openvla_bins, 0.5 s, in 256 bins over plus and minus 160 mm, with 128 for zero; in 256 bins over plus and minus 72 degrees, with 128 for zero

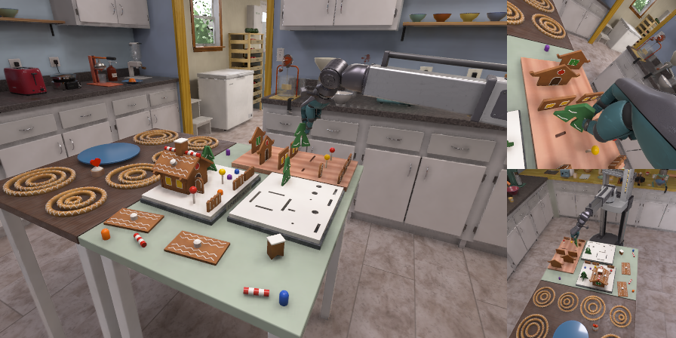R 189 -138 1014, -2 91 41, -25 -40 88, 0, tips 16 44 122, 16 61 122, 6 36 75, -8 29 64, -16 31 57. Base. Camera 452, 1 -91 -41

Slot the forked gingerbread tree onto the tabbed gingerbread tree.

94 146 61 127 176 150 0 128 128 128 128 128 128 129 127 126 128 128 128 128 128 128 128 128 128
